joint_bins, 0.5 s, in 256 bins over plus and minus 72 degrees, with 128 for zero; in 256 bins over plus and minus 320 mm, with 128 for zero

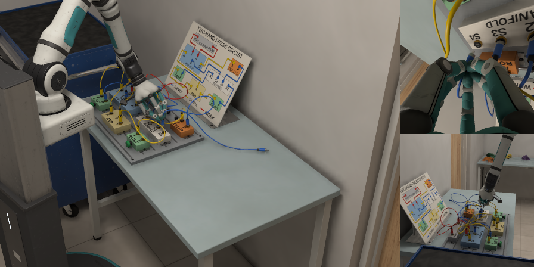R joints -14 39 122 -65 42 75, 499 -48 120, 11 -60 -79, 99 0 15, 7, tips 0 -11 147, 10 -3 146, 7 9 146, -5 10 146, -11 -4 147. Torso joints 793. Base. Camera -770 -1561 1346, 58 59 -55, 71 -70 0

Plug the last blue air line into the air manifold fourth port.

128 129 127 128 128 128 0 128 128 128 128 128 128 128 127 128 128 128 128 129 129 128 128 128 128 128
